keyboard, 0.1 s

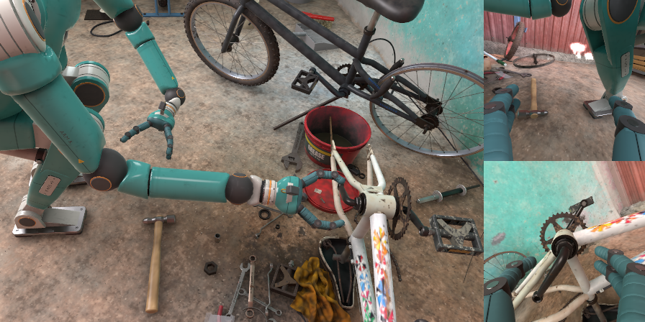R 265 664 539, 99 0 -10, -9 48 -87, 85, tips 0 -50 145, 12 52 146, -12 52 146. L -247 809 849, -26 13 -96, -96 -13 24, 126, tips 0 75 145, 12 -74 147, -12 -74 147. Camera 1002, 4 71 70, 100 -6 0

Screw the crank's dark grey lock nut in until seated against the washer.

R> a16 w1 z42 thumb 0 -4 -1 index 0 8 -1 middle 0 8 -1
